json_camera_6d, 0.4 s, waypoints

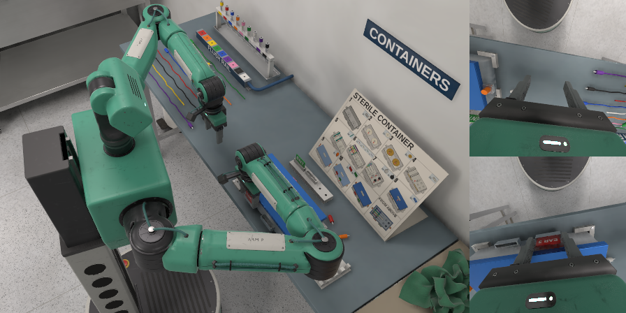R 48 133 1466, 0 63 78, -52 -66 54, 58. L -75 -83 1577, 0 63 77, -52 -66 54, 70. Base. Camera 1274, 0 -63 -77
{"right": {"position": [0.048, 0.133, 1.466], "rotation": [-0.852, 0.408, -0.328, -0.523, -0.659, 0.540], "gripper": 0.058}, "left": {"position": [-0.075, -0.083, 1.577], "rotation": [-0.852, 0.403, -0.334, -0.524, -0.660, 0.538], "gripper": 0.070}, "base": [0.000, 0.000, 0.000]}

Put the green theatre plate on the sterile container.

{"right": {"position": [0.052, 0.106, 1.439], "rotation": [-0.852, 0.408, -0.328, -0.523, -0.660, 0.539], "gripper": 0.058}, "left": {"position": [-0.075, -0.083, 1.576], "rotation": [-0.852, 0.404, -0.333, -0.523, -0.661, 0.538], "gripper": 0.070}, "base": [0.000, 0.000, 0.000]}
